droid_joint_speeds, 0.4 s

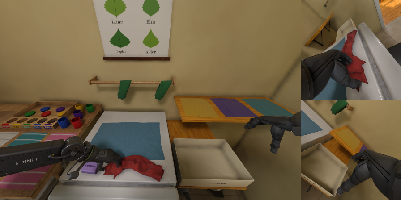R joints 34 126 -29 131 103 -44 27, 375 -386 370, 0 0 -100, 100 0 0, 81, tips 13 -10 103, 18 89 104, 3 90 105, -11 90 102, -24 88 86. L joints 101 71 -126 125 -83 33 149, 381 192 142, 0 0 -100, -28 96 0, 57, tips 13 -5 104, 18 -74 106, 3 -74 105, -11 -74 102, -23 -73 92. Torso joints 715. Base. Head 0 32. Camera 142 0 668, 85 0 -52, 0 -100 0

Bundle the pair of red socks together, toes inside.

[0.00, 0.00, 0.00, 0.00, 0.00, 0.00, 0.00, 0.00, 0.000, 0.000, 0.000, 0.000, 0.000, 0.000, 0.000, 0.000, 0.000, 0.000, 0.000, 0.000, 0.000, 0.000, 0.000, -0.11, -0.05, -0.02, -0.06, -0.02, -0.09, -0.09, 0.29, 0.000, 0.000, 0.000, 0.000, 0.000, 0.000, 0.000, 0.000, 0.000, 0.000, 0.000, 0.000, 0.000, 0.000, 0.000, 0.000, 0.000, 0.000, 0.000, 0.00, 0.00]
